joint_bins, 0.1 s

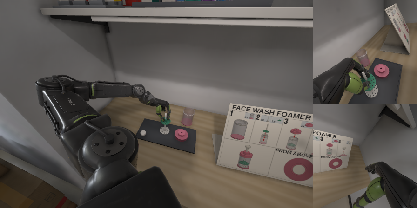R joints 99 37 -66 94 -112 98 -129, 545 -162 358, 0 0 -100, 100 0 0, 96, tips 15 -12 123, 21 106 124, 4 106 125, -13 107 122, -28 104 102. L joints 81 114 -100 111 117 -32 -11, 330 473 112, 9 -37 -93, -99 -9 -6, 9, tips 15 -33 124, 24 -55 126, 6 -58 125, -10 -43 56, -22 -42 51. Torso joints 453. Base. Head 62 38. Camera 62 78 585, 37 69 -62, 88 -47 0

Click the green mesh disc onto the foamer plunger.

128 128 128 128 128 128 128 255 128 128 128 128 128 128 128 128 128 128 128 128 128 128 128 129 125 117 126 130 138 122 0 128 128 128 128 128 128 128 128 128 128 128 128 128 128 128 128 128 128 128 128 128
